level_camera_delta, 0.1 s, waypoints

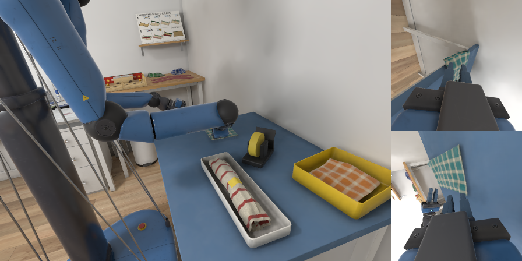R 43 344 720, -11 62 78, 9 79 -61, 18. L -40 365 961, 84 52 14, 51 -86 9, 18. Base. Camera 397, -4 42 91, 100 10 0

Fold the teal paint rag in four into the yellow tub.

R500480490500499501500 L495490505500500500503 B500500500
